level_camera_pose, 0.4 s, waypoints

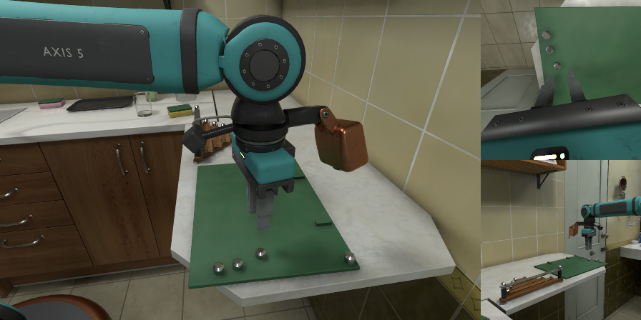R 21 265 306, 0 100 1, -32 -1 95, 26. Camera 1270, -1 49 87, 100 3 0
R505566326500600501468499595026

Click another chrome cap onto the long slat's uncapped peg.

R506584325500600501477499597026
